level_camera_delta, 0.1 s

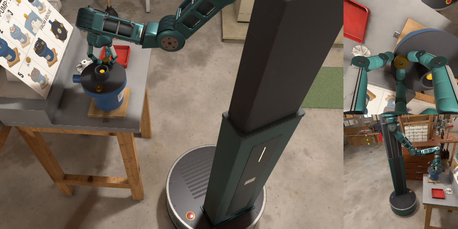R -252 864 895, 0 100 0, -14 0 -99, 31, tips 0 -24 152, 20 12 153, -20 12 153. Base. Camera 1050, 0 81 59, 100 0 0

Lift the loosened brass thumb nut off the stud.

R500500500500500500480t500505500i495497500m505497500 B500500500
